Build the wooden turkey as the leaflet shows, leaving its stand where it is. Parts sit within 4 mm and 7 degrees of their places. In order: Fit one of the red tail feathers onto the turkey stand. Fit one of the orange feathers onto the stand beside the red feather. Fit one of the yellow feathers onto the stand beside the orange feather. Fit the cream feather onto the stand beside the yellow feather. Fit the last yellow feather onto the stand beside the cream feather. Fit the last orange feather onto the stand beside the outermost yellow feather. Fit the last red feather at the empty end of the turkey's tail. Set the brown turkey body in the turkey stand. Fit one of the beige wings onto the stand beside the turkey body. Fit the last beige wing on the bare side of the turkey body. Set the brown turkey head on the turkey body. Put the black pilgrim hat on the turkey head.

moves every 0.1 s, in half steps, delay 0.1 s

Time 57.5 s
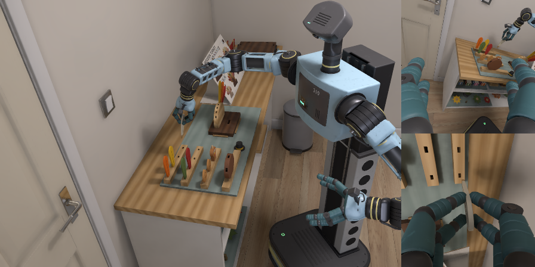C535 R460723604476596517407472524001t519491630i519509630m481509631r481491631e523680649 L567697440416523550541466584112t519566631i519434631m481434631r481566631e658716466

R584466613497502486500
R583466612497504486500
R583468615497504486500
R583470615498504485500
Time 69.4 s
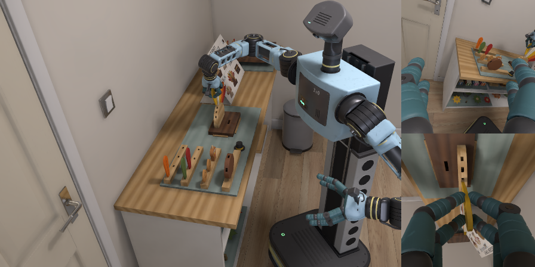C535 R494716643503590544403492523001t519490630i519507631m481507630r481490630e547671671 L567697440416523550541466585112t519566631i519434631m481434631r481566631e658716466

R504512505501500506500
R504514505
R504514505
R504514505
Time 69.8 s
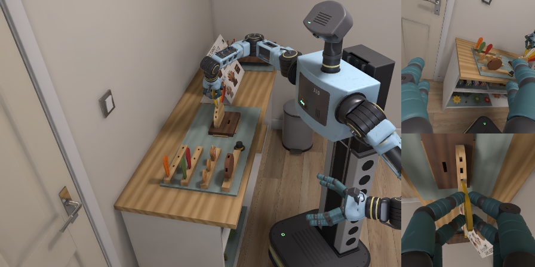C535 R495718643501589545403489523001t519490630i519507631m481507630r481490630e548672672 L567697440416523550541466585112t519566631i519434631m481434631r481566631e658716466

R503514507
R503514507
R503514507
R504514505
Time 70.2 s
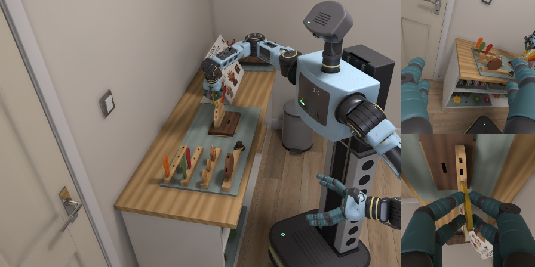C535 R495720644501589545403489523001t519490630i519507631m481507630r481490630e549672672 L567697440416523550541466585112t519566631i519434631m481434631r481566631e658716466

R504512505
R504512505
R504514505
R503514507
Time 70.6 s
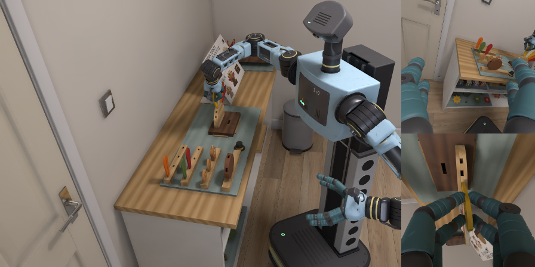C535 R495722645501589545403489523001t519490630i519507631m481507630r481490630e550672673 L567697440416523550541466585112t519566631i519434631m481434631r481566631e658716466

R504510505
hold
hold
hold
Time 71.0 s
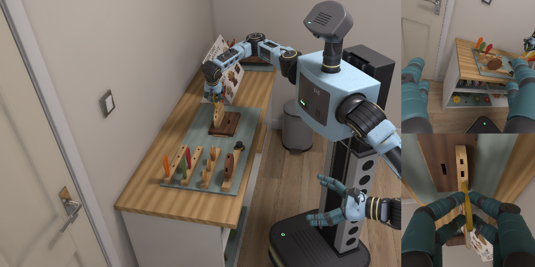C535 R495724645501589545403489523001t519490630i519507631m481507630r481490630e550672673 L567697440416523550541465585112t519566631i519434631m481434631r481566631e658716466

Rt500508497i500488495m500490496r500512495
R501502503t500503498i500495498m500496498r500505498
Rt500499500i500501500m500501500r500499500
R501500503t500497500i500503500m500503500r500497500
R500496500t500495500i500504500m500504500r500495500
R501492498t500489500i500513499m500512500r500489500
R500480493t500492501i500512500r500491501
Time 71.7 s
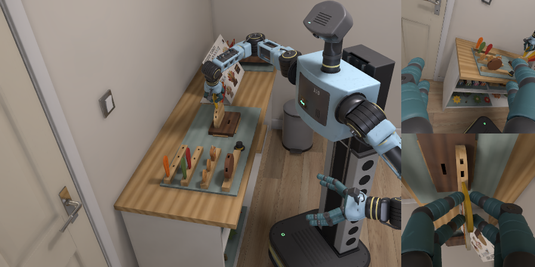C535 R495724645501589545403489523006t519487630i519510631m481510630r481488630e550672673 L567697440416523550541466585112t519566631i519434631m481434631r481566631e658716466

R498470489i500509500r500494501
R493452477m500504500
R485440464499500502500e469492482 Le500502500
R471438441495500504500e449484468
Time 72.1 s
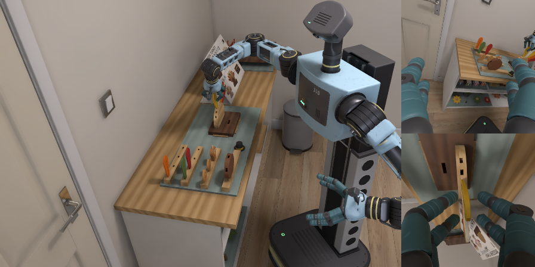C535 R495719644501589545403489523025t519479631i519521631m481521631r481480631e549672672 L567697440416523550541466585112t519566631i519434631m481434631r481566631e658716466

R457446418494498506500e434476455
R445466401492498509500e424476444
R437486391491498511500e420480435
R432506388490498512500e424490430
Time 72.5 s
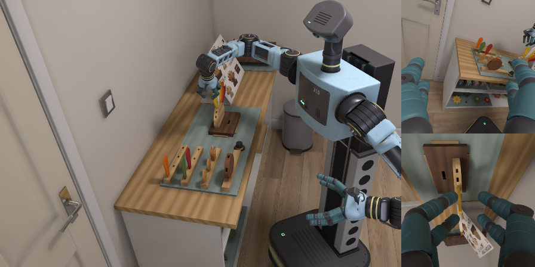C535 R488711632498591542403488523025t519479631i519521631m481521631r481479631e539669666 L567696440416523550541466585112t519566631i519434631m481434631r481566631e658716466

R430518387487498513500e429494426
R432526388486496515500e436500426
R431530389483496515500e443500426
R431532389482496517500
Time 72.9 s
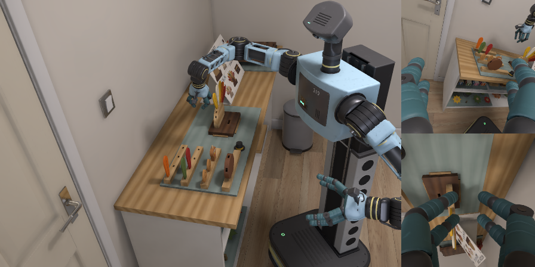C535 R477713614492593537404483523025t519479631i519521631m481521631r481479631e527667654 L567697440416523550541466585112t519566631i519434631m481434631r481566631e658716466

R429532388482496517500
R428534390482496517500
R428534390482496517500
R429536391482496517500
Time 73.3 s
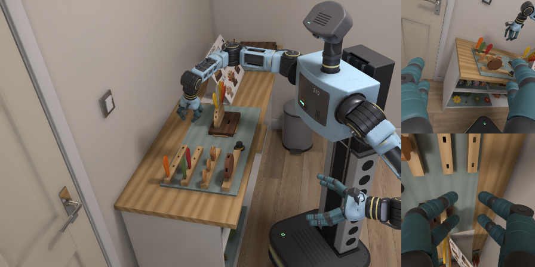C535 R465718595484594529405477523025t519479631i519521631m481521631r481479631e519668642 L567697440416523550541466585112t519566631i519434631m481434631r481566631e658716466

R429536391485496516500
R429538391485496516500
R428540393486496515500
R432544395487496513500
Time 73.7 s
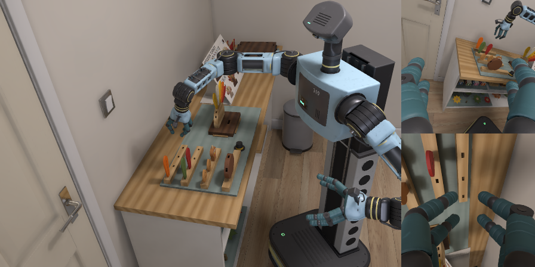C535 R453723577476595521407471524025t519479631i519521631m481521631r481479631e513671626 L567697440416523550541466585112t519566631i519434631m481434631r481566631e658716466

R435546402488498511500
R447544416491498511500
R462540438
R478528464496498507500
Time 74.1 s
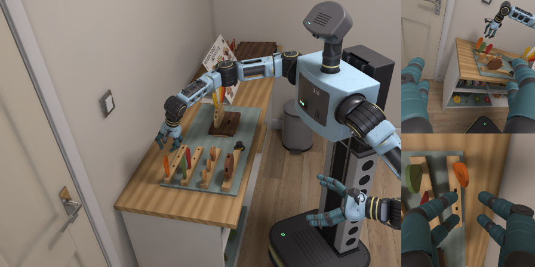C535 R442730561471595515409468525025t519479631i519521631m481521631r481479631e512675607 L567697440416523550541465585112t519566631i519434631m481434631r481566631e658716466

hold
hold
hold
hold
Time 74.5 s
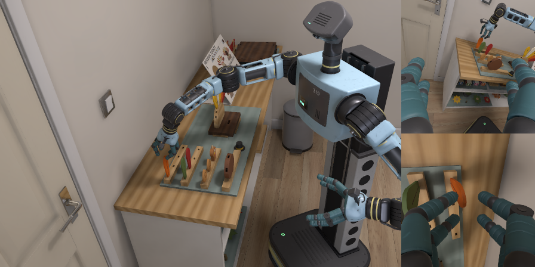C535 R439733556468594513409466525025t519479631i519521631m481521631r481479631e512677601 L567697440416523550541465585112t519566631i519434631m481434631r481566631e658716466

hold
R501520503t500506500i500495500m500496501r500505500
R501542503
R501560503t500506500i500495500m500496500r500505500e505524484
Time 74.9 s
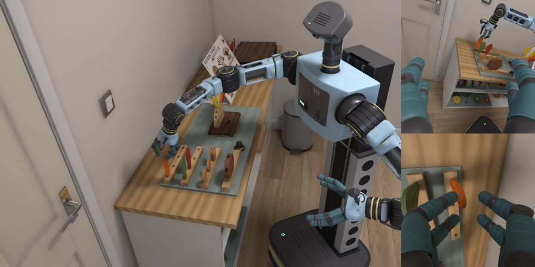C535 R439734556468594513409466525024t519480631i519520631m481521631r481480631e512677601 L567697440416523550541465584112t519566631i519434631m481434631r481566631e658716466

R501562503t500506500i500495500m500494500r500505500e505522482
R501550503t500506500i500495500m500494500r500505500
R503534502t500506500i500495500r500505500
R503518502t500506500i500495500m500495500r500505500
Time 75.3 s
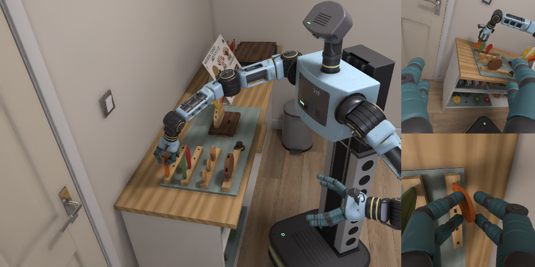C535 R438744556468594513409466525010t519488631i519514631m481515631r481486631e513681599 L567697440416523550541465585112t519566631i519434631m481434631r481566631e658716466

Rt500506500i500495500m500494500r500505500
Rt500500499i500499500m500494500r500505500
Rt500503499i500495498m500496499r500503499
Rt500506497i500488495m500491495r500508496
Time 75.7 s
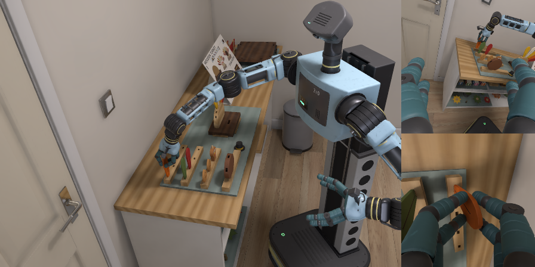C535 R439746556468594513409466524004t519492631i519513632m481511632r481490632e514682598 L567697440416523550541465585112t519566631i519434631m481434631r481566631e658716466

Rt500510495i500483492m500486492r500513493
Rt500511495i500482492m500484492r500515493
Rr500514493
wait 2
R501486503
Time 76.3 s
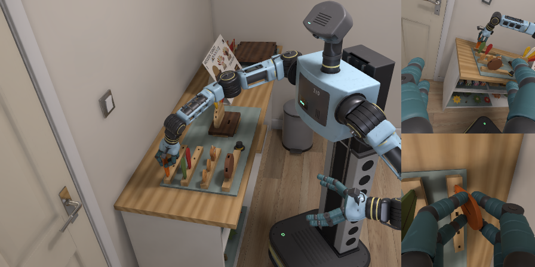C535 R439746556468594513409466525001t519494631i519511631m481510631r481492630e514682598 L567697440416523550541465585112t519566631i519434631m481434631r481566631e658716466

R501472503
R501452503
R504434505500500500500
R514422519504500498500
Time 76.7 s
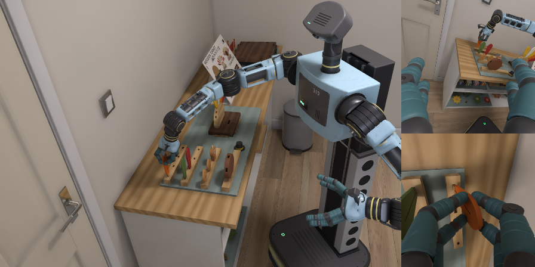C535 R439742556468594513409466525001t519494631i519511631m481510631r481492630e513680599 L567697440416523550541465584112t519566631i519434631m481434631r481566631e658716466

R527418536509502494500
R546424562514502490500
R562432585519502486500
R576444600523502482500e500466590 Le499498497
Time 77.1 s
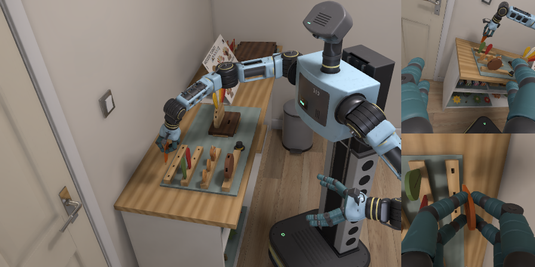C535 R443729562471594517408468524001t519493631i519510631m481509631r481492630e512675606 L567697440416523550541465584112t519566631i519434631m481434631r481566631e658716466

R582454609527502479500e506468587
R584468613529504476500
R585478616532504475500
R587486617533504474500
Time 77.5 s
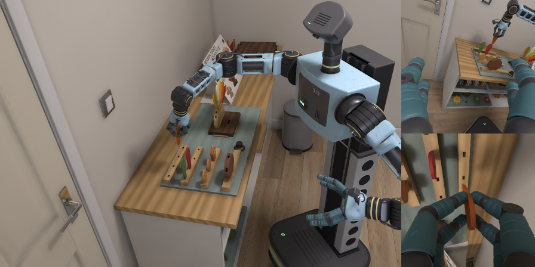C535 R456722579481593531406474520001t519493631i519510631m481509631r481492630e512670622 L567697440416523550541465584112t519566631i519434631m481434631r481566631e658716466

R587492617533504474500e519476567
R587498617533504474500e521464561
R588502618533506474500e526452559
R588504618532506475500e528454556
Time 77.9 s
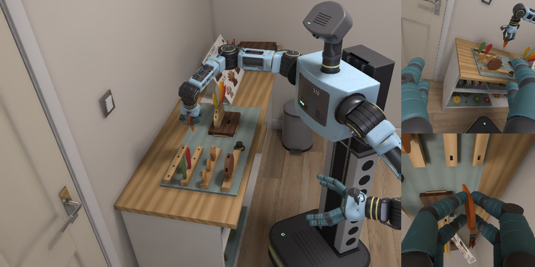C535 R469721598493588547403483518001t519493631i519510631m481509631r481492630e515667634 L567697440416523550541466584112t519566631i519434631m481434631r481566631e658716466

R588504618529506476500e534466562
R584508618528504478500
R579512614525504480500
R566516597520502484500
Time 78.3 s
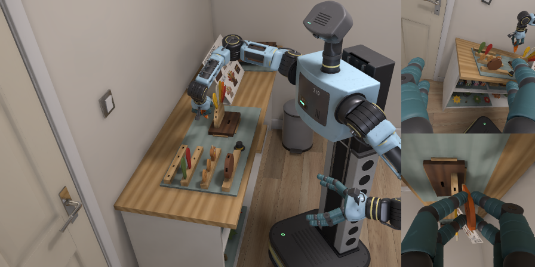C535 R485722619505578562402492518001t519493631i519510631m481509631r481492630e522661647 L567697440416523550541465584112t519566631i519434631m481434631r481566631e658716466

R550518574512502489500
R530514545
hold
R506502509
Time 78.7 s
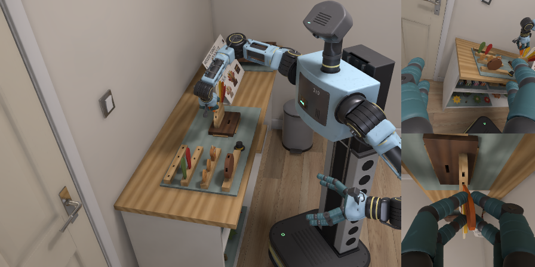C535 R491724628509575566402496518001t519493631i519510631m481509631r481492630e526663653 L567697440416523550541466585112t519566631i519434631m481434631r481566631e658716466

hold
hold
hold
R502502504501500503500
R505504508498498506500
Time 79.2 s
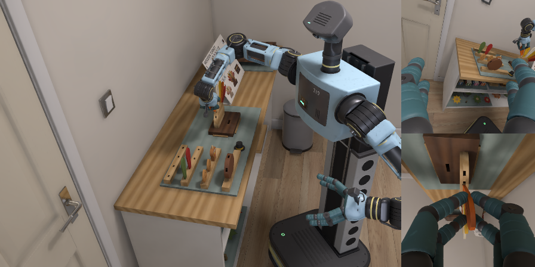C535 R491724628510574566402496519001t519493631i519510631m481509631r481492630e527663653 L567697440416523550541466585112t519566631i519434631m481434631r481566631e658716466

R506508509497496508500
R507508512
R505510510
R505510510499500502500
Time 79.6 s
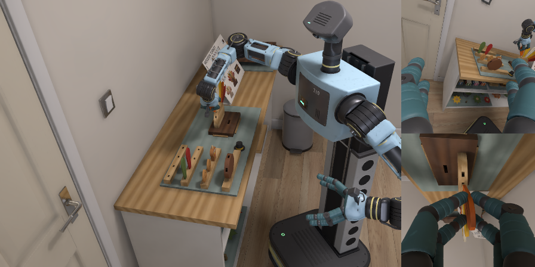C535 R492725630506575566402493517001t519493631i519510631m481509631r481492630e528664655 L567697440416523550541466585112t519566631i519434631m481434631r481566631e658716466

R505512510t500509496i500484492r500512494
R505512510
R505510510
R505510510
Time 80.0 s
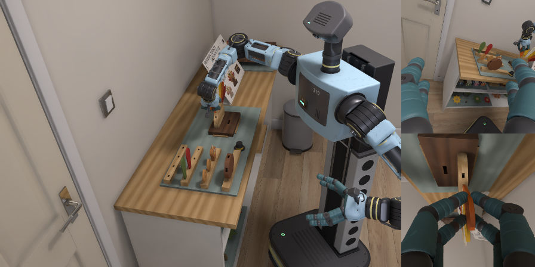C535 R492727631506575565402493517001t519493631i519510631m481509631r481492630e529665657 L567697440416523550541466585112t519566631i519434631m481434631r481566631e658716466

R504510512
R504512512
R502512511
R504512509
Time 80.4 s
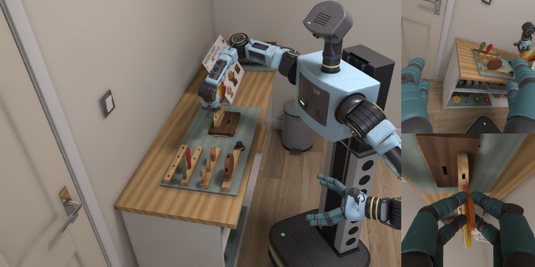C535 R492729633506576565402493517001t519493631i519510631m481509631r481492630e530665658 L567697440416523550541466585112t519566631i519434631m481434631r481566631e658716466

R505510510
R505508508
hold
hold
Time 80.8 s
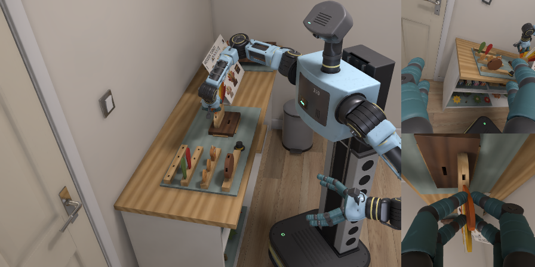C535 R493730634506575565402493517001t519493631i519510631m481509631r481492630e530666658 L567697440416523550541465585112t519566631i519434631m481434631r481566631e658716466

hold
R501502506t500508497i500487494m500489495r500510496
Rt500503499i500495498m500496498r500504499
R502502504t500499500i500501500m500501500r500499500
R502500504t500497500i500503500m500503500r500497500
R502498501t500495500i500504500m500504500r500495500
R499494497t500486500i500512500m500512500r500487500
R498484489i500510500m500510500r500490500
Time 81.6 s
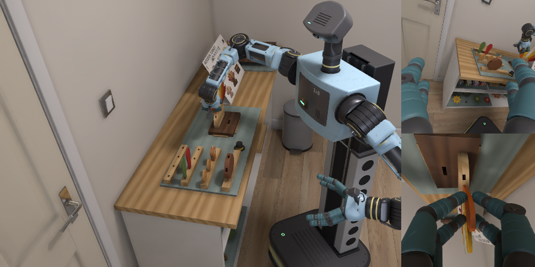C535 R493730634506575565402493517006t519490631i519513631m481512631r481489631e530666658 L567697440416523550541466585112t519566631i519434631m481434631r481566631e658716466

R495474478t500492500i500506500m500507500
R488460459495500504500
R480450438488500507500e477474469
R466452412480498513500e470470457
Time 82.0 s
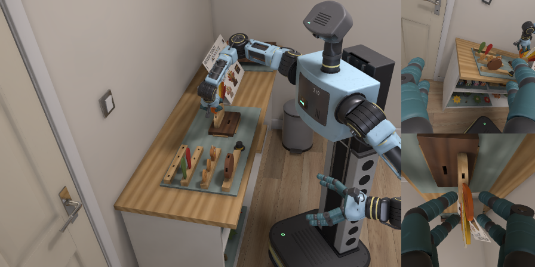C535 R492727631505576565402492517026t519479631i519522631m481521631r481479631e529665657 L567697440416523550541466585112t519566631i519434631m481434631r481566631e658716466

R454462390475498517500e465468447
R446480376468496520500
R441496370463498524500
R439510369459496526500
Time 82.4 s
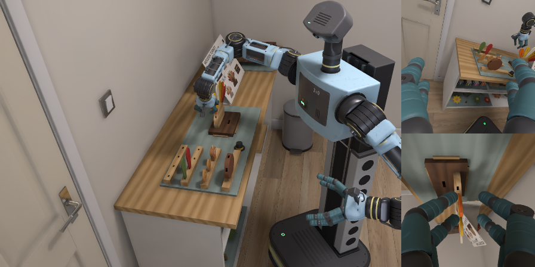C535 R485721615498583555402487517026t519479631i519522631m481521631r481479631e524660649 L567697440416523550541466585112t519566631i519434631m481434631r481566631e658716466

R441520370457496527500
R441528370458496528500
R442534371459496526500
R443540374462496526500e474518441
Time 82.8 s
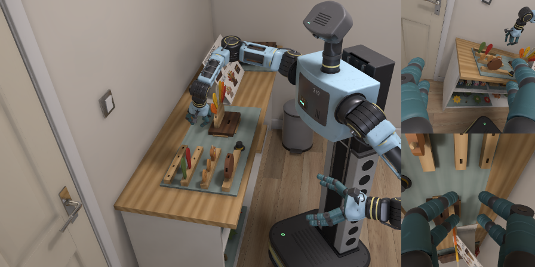C535 R475723593485592536405477520026t519479631i519522631m481521631r481479631e518661640 L567697440416523550541466585112t519566631i519434631m481434631r481566631e658716466

R444544379464496522500e477520440
R455544400472498518500
R466540424481498511500
R481526455
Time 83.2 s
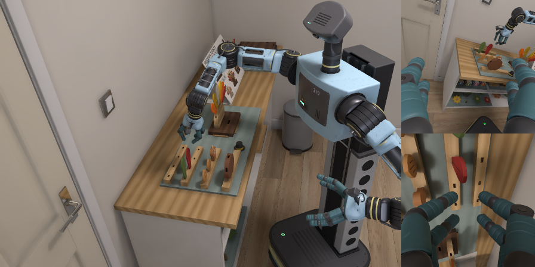C535 R465730573474595519408470524026t519479631i519522631m481521631r481479631e514664629 L567697440416523550541465585112t519566631i519434631m481434631r481566631e658716466

R491514480494498506500
hold
hold
hold
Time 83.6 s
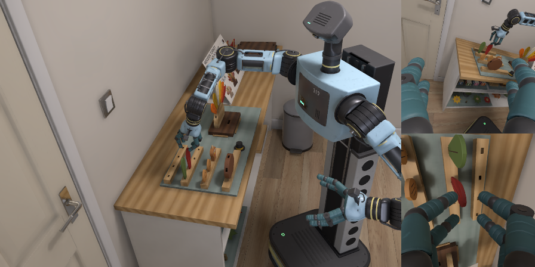C535 R463733567471595514408468524026t519479631i519522631m481521631r481479631e513666626 L567697440416523550541465585112t519566631i519434631m481434631r481566631e658716466

hold
R500520500t500505500i500495500m500495500r500504500
R502542501
R502558501t500505500i500495500m500495500
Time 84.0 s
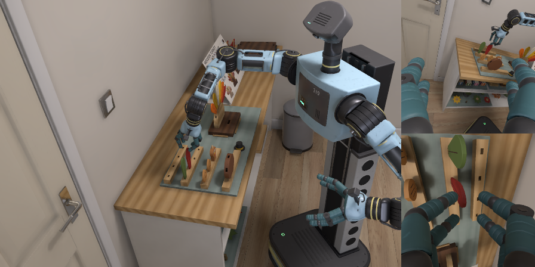C535 R463734567470594514409468524025t519480631i519521631m481520631r481479631e513666626 L567697440416523550541465585112t519566631i519434631m481434631r481566631e658716466

R501562503t500505500i500495500m500495500r500504500
R501552503498500499500t500505500i500495500m500495500r500504500
R501536503t500505500i500495500m500495500r500504500
Rt500505500i500495500m500495500r500504500
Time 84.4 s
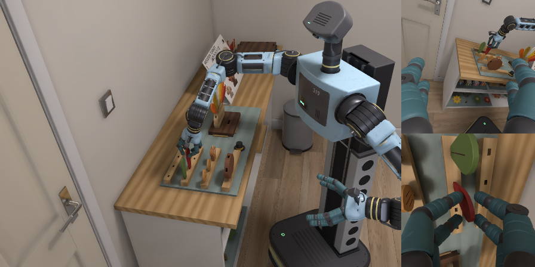C535 R462744567471595514408468524012t519487631i519515631m481514631r481484631e513670624 L567697440416523550541465585112t519566631i519434631m481434631r481566631e658716466

Rt500505500i500495500m500495500r500504500
R503502502t500505500i500495500m500495500r500504500
Rt500500499i500499500m500495500r500504501
Rt500503499i500496498m500497499r500502499
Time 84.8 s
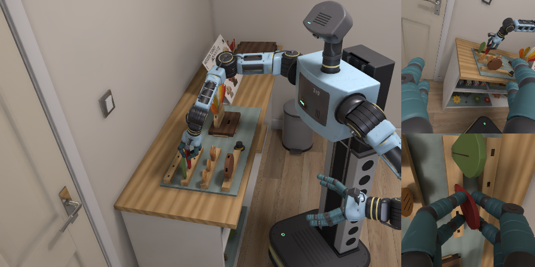C535 R463746567471595513408468525004t519491632i519511632m481510631r481488631e513672624 L567697440416523550541466585112t519566631i519434631m481434631r481566631e658716466

Rt500506497i500489495m500492496r500507497
Rt500510496i500484493m500486493r500512494
Rt500511495i500483492m500485492r500514493
hold
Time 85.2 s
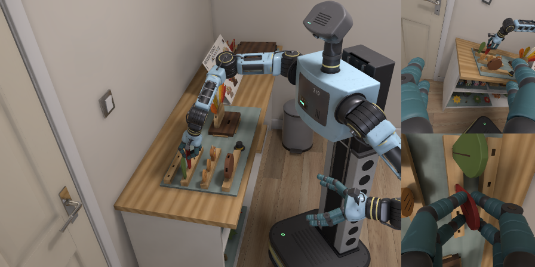C535 R463746567471595513408468525001t519492631i519510631m481508631r481490630e513672624 L567697440416523550541465585112t519566631i519434631m481434631r481566631e658716466

hold
R501486503
R501474503e500482500 Le500500500
R501452503
R501434506503500499500
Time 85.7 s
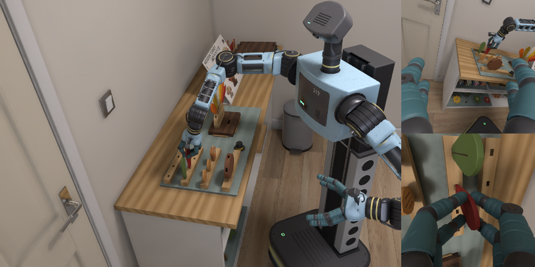C535 R463744567471595513408469525001t519493631i519510631m481508631r481490630e513671625 L567697440416523550541465585112t519566631i519434631m481434631r481566631e658716466

R508420517510500495500
R517414530521502490500
R525424549530504483500
R533438564536504480500
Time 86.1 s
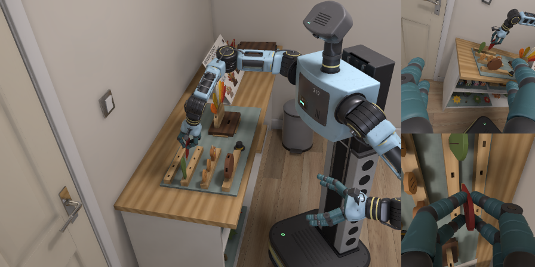C535 R464732570474595520407470523001t519492631i519509631m481507630r481490630e513665626 L567697440416523550541465585112t519566631i519434631m481434631r481566631e658716466

R538460571540504478500
R540478575543504477500
R540494575544504476500e499490487
R538504574544506476500
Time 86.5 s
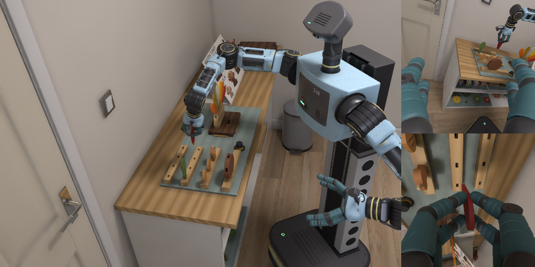C535 R470725581485591540405476519001t519492631i519509631m481507630r481490630e514662626 L567697440416523550541465585112t519566631i519434631m481434631r481566631e658716466

R536510570544506476500
R537516569543506477500
R537522569543504477500e495504478
R536524570543504477500e497500479
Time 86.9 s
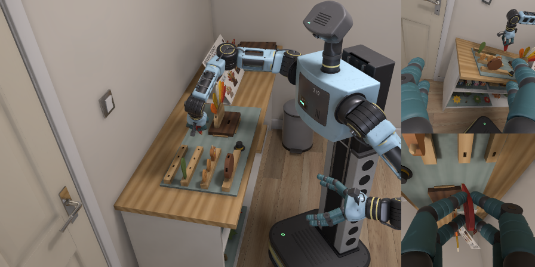C535 R476727593498580560403484517001t519492631i519509631m481507630r481490630e513662624 L567697440416523550541465585112t519566631i519434631m481434631r481566631e658716466

R536528573544504476500
R537530576543506477500
R538536581541504476500
R539538584540504478500
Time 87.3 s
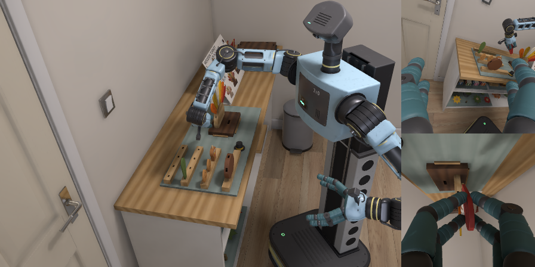C535 R482731605509563578402493517001t519492631i519509631m481507630r481490630e513663621 L567697440416523550541465585112t519566631i519434631m481434631r481566631e658716466

R533534578532504483500
R527526565523502486500
R518516542514502492500e501506506
hold
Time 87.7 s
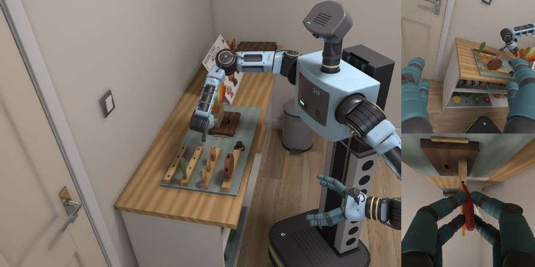C535 R487736617515547587402500518001t519492631i519509631m481507630r481490630e512668623 L567697440416523550541466585112t519566631i519434631m481434631r481566631e658716466

hold
hold
hold
hold
R502500504497498501500
